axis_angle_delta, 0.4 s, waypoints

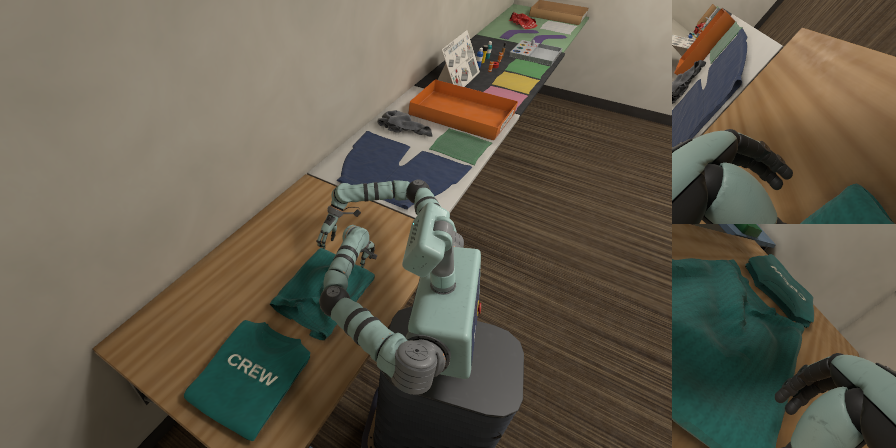R 521 -330 81, 3 10 -99, 35 93 10, 45, tips 12 10 105, 18 68 105, 3 68 106. L 349 -284 82, 3 10 -99, 18 98 11, 46, tips 13 -10 105, 18 -68 105, 4 -68 105. Base. Camera 101 803 1302, 24 -69 -68, -95 -32 0

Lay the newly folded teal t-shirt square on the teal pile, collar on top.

right position: -0.2 0.1 -6.0; gripper: 4.6; thumb: 0.0 0.0 0.0; index: 0.0 0.0 0.0; middle: 0.0 -0.1 0.0
left position: 0.0 0.1 -6.0; gripper: 4.6; thumb: 0.0 0.0 0.0; index: 0.0 0.0 0.0; middle: 0.0 0.0 0.0
base: 0.0 0.0 0.0
